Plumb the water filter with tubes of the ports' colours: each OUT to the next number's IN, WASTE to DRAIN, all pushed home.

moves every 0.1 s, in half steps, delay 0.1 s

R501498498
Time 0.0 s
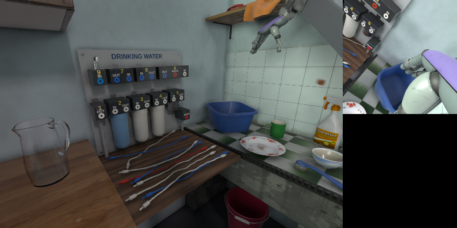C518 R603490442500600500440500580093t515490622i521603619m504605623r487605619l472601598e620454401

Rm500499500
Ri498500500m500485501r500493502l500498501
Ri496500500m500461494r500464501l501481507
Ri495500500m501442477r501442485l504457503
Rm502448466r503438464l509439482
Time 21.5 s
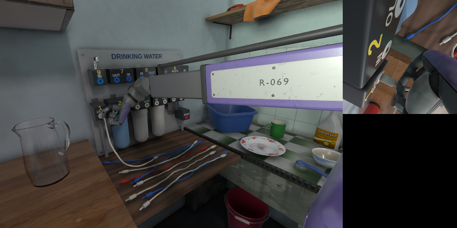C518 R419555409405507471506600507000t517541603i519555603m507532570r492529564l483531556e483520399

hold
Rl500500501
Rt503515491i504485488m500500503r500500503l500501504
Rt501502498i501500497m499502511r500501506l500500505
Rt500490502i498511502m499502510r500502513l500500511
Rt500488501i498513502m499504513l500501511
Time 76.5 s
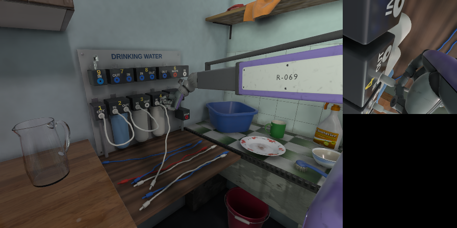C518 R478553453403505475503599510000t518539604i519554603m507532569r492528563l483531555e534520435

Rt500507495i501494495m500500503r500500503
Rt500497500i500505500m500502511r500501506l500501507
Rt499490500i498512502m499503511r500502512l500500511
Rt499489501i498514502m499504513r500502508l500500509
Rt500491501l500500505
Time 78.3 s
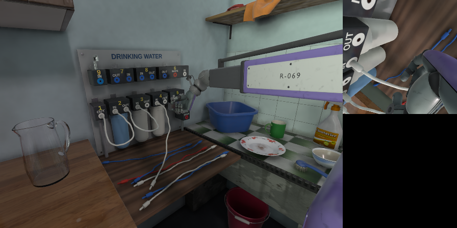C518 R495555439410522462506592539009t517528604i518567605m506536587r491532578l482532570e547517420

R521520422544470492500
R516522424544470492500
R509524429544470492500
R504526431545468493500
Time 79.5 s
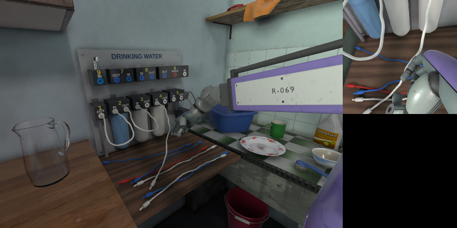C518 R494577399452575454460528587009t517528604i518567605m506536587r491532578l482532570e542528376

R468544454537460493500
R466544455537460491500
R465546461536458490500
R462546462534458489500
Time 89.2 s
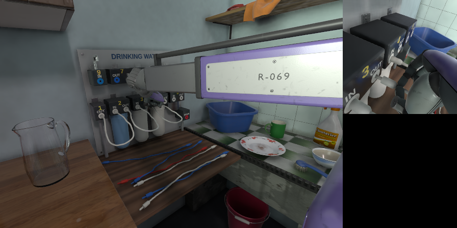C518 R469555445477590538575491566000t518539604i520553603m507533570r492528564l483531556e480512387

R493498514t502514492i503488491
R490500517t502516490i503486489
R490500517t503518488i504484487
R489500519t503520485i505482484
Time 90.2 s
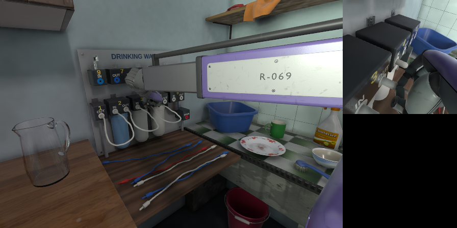C518 R468555447477590538575491566000t517539604i520552603m507533570r492528564l483531556e478512390

R498500504
R503500499
R504500495
hold
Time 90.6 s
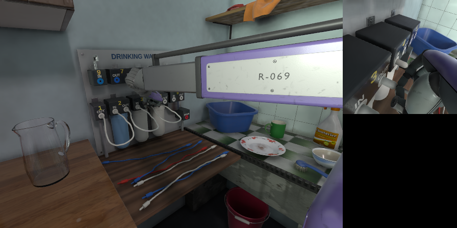C518 R468555447477590538575491566000t518539604i520552603m507533570r492528564l483531556e479512389

Rt503522483i505481482
Rt504524480i506479479
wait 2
Rt503522483i505482482m500500501r500500501l500500502
Rt502511492i502493493m500500506r500500503l500501505
Rt500495499i499509501m500502509r500502510l500501511
Rt499490500i498515502m500502510l500501513
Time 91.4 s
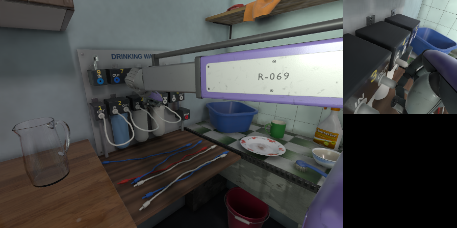C518 R468555447477590538575491566000t518539604i520553603m507532573r492528566l482531559e479512389

Rt500488501i498516503l500501510
Rt500490502i498510502r500501503
Rt500497500i499503500m500501503r499501503
Ri500499500m500501503
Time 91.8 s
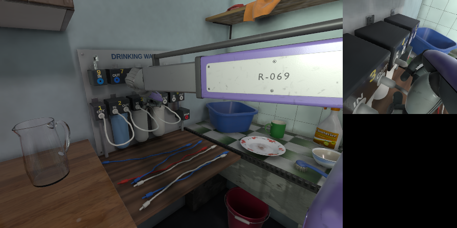C518 R468555446477590538575491566010t518527605i517569605m507534581r492531576l482532569e479512389

hold
Rm499501503r500500501
R504488495m499501503
R510472489
R523464480496504503500m500501502
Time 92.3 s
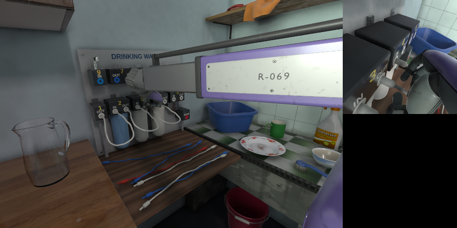C518 R468554446477590538575491566009t517528604i518567605m506536585r491531578l482532570e480510388

R541466469494512508500
R564482462490522511500
R581500459489532515500
R592518459488538516500
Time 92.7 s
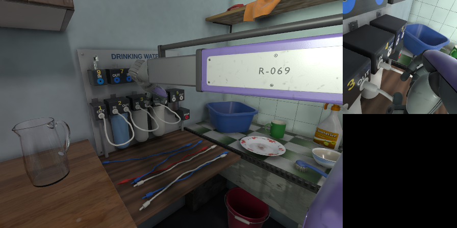C518 R478549439476590536582499557009t517528604i518567605m506536587r491531578l482532570e488505384

R594528460489540515500
R594536460490540513500
R594542465490542511500
R593548466491542509500
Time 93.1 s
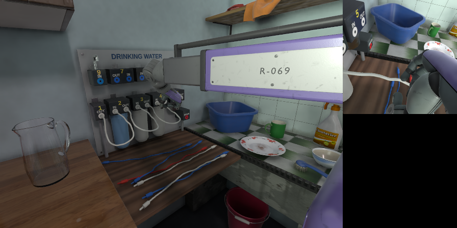C518 R497555431476590536594512532009t517528604i518567605m506536587r491531578l482532570e501508381

R590552469493542506500
R585556469494542504500
R584560471493544501500
R581564474494544499500
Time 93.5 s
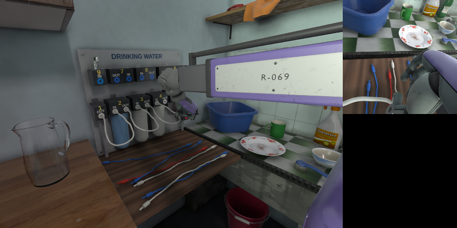C518 R515566425483591538598517502009t517528604i518567605m506536587r491531578l482532570e512516382

R579566478495542497500
R576568478495542496500
R576572480494542495500
R569574484492542494500
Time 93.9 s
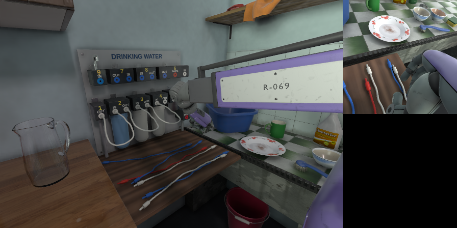C518 R531581420497592539595516472009t517528604i518567605m506536587r491531578l482532570e520528385

R567578485493542492500
R561576487494540490500
R553570490494536490500
R542560495494530490500
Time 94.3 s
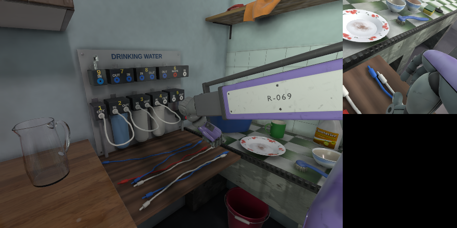C518 R545597417512594533583509445009t517528604i518567605m506536587r491531578l482532570e526543392

R529548498493522492500
R515528501495514496500
R507512499
hold
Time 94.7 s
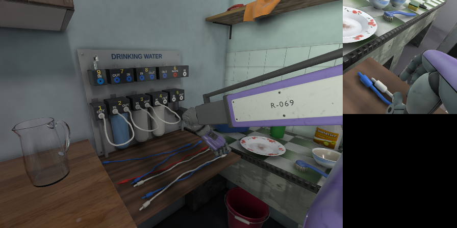C518 R551606416521594527574503433009t517528604i518567605m506536587r491531578l482532570e528550397

R502498501500500500500
hold
hold
hold
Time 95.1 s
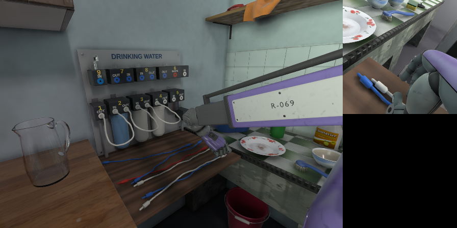C518 R551606416521594527574503433009t517528604i518567605m506536587r491531578l482532570e528550398

R498498499
hold
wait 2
R501518503501500498500t500503500i500497499
R504534506504500495500t500505500i500495499
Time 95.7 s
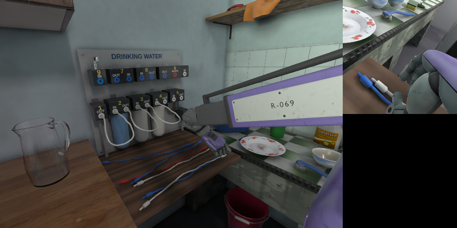C518 R551606417521594527574503433009t517528604i518567605m506536587r491531578l482532570e527551398

R506542507505502494500
R506540505503502495500t500501500i500498500
R506532507502500496500t501507497i501492496m500499497r500499497l501500498
R506524505t500499500i500499500m500499500r500500499l501500500
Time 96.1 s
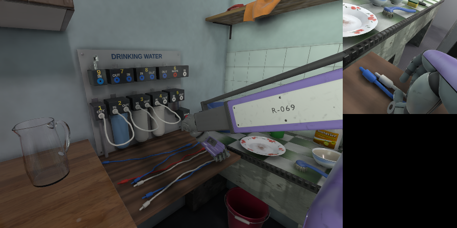C518 R552614418525592529574501433003t517532604i518563604m506536587r491531578l482532570e526560399

R505512503t500501499i500497499
R504506500t500498503i499504502m500501502r500500501
hold
Rt500498505
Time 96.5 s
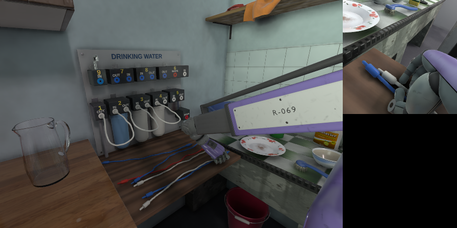C518 R552616419525592530574501433000t518534601i519561604m506536587r491531578l482532570e526561399

hold
Rt500497503i501497499
Ri501496499
Rt500498502i501496499
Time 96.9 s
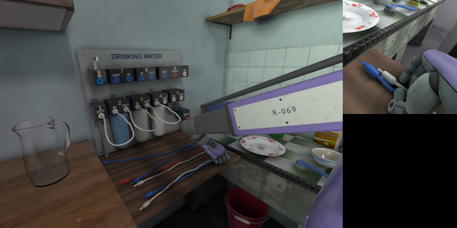C518 R552616419525592530574502433000t518534601i519561604m506537587r491531578l482532570e526561399

Ri500496500
Ri500496500
Ri500496499
Rt500498503i501495499
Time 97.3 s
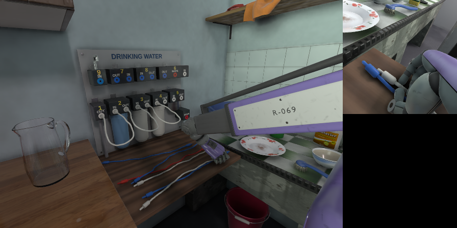C518 R552616419525592530574502433000t518534601i519556604m506537587r491531578l482532570e526561399

Ri501495498
hold
hold
Rt501507500i502492494m500499498r500500498l500500499
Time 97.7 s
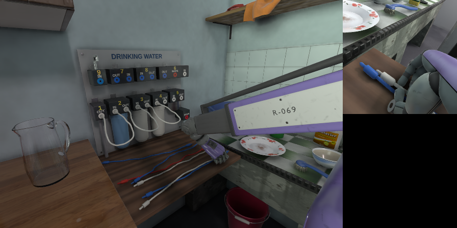C518 R552616419525592530574502433000t518534601i520553603m506537587r491531578l482532570e526561399

Rt502516495i504484487m500498496r500499496l501500497
Rt503523489i506480480m500498496l502499496
Ri506480480m500498496r500499496l502500496
Rt503521488i506479479m500498496r500499496l502500496
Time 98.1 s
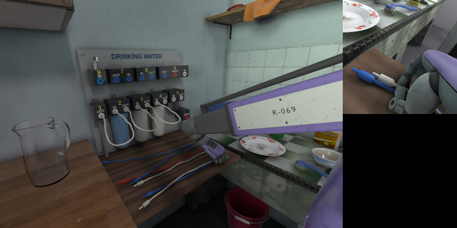C518 R552616419525592530574502433000t518538601i520553604m506535584r492530575l483531567e526561399

Ri506478478m500498496r500499496l501499496
R503500499499500502500t503521487m500499496r500499496l501499496
R502492501496500505500i506477476m500499496r500499496l501499496
R498480504493498510500t503521486m500499496r500499496
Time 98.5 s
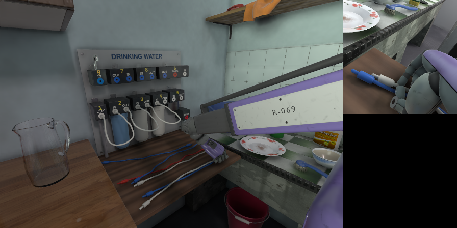C518 R552616419525592530574502433000t518539602i519554605m507533579r492529571l484530562e527560400

R493468510491496515500i507476475m500499496r500499496l500500498
R489462515485494522500t504521485m500499496r500499496l500500498
R484458519484492525500m500499496r500500496
R484462519485492526500m500500497l500501499
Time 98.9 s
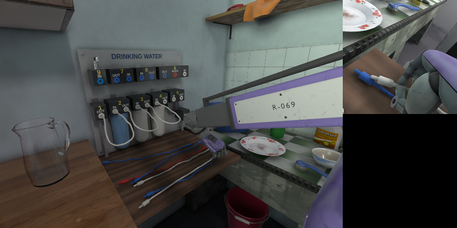C518 R549610421512597522576505435000t517539602i519554605m507532574r492528567l483530558e530550405

R485468517488492525500m500500497r500500497l500501499
R490478513491494518500m500501498r500500497
R495488506m500501498
Rr500501498
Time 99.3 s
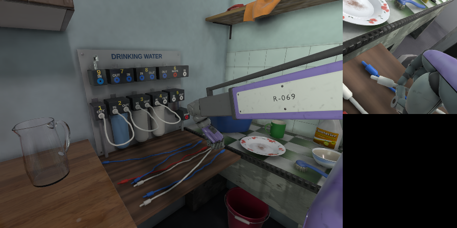C518 R546604424496599514577512438000t517539602i519554605m507532571r492528565l483531556e533544409

hold
hold
R495488506498498510500
R486474516493494519500
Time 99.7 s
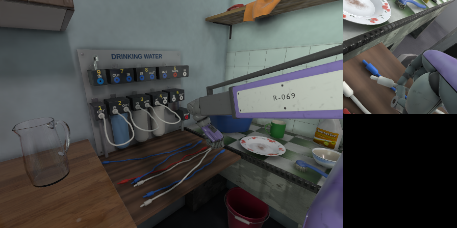C518 R546604424496599514577512438000t517539602i519554605m507533570r492529564l483531556e533543410

R480462524491490529500
R476456528492486536500
R473450534493484543500
R470448535494482546500
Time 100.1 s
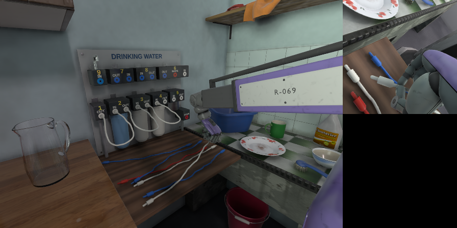C518 R540596429474596507578526443000t517539602i519554605m507533570r492529564l483531556e538533416

R470448537496480547500
R470448537499480548500
R470448535502480547500
R470450535504480548500
